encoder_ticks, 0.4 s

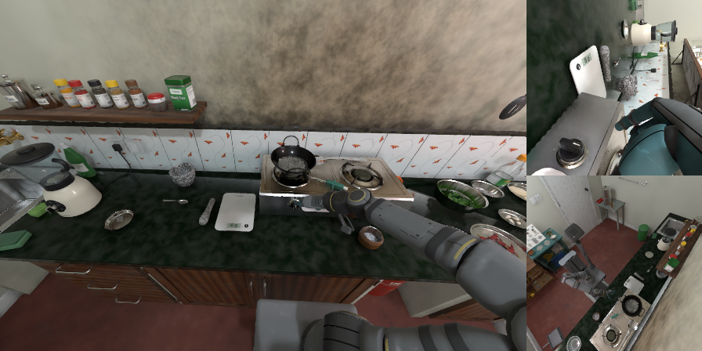R joints 107 38 103 131 15 25 -121, 449 21 192, 62 -3 -78, 10 99 5, 56, tips 13 -7 104, 13 85 105, 5 37 62. Torso joints 517. Base. Head 3 41. Camera 23 163 698, 75 4 -66, 5 -100 0
3262,2477,3215,3543,2224,2335,669,56,13,-7,104,13,85,105,5,37,62,517,0,0,2048,2080,2518

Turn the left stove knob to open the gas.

3283,2549,3255,3655,2176,2234,591,56,13,-8,104,12,86,105,5,37,62,517,0,0,2048,2082,2518
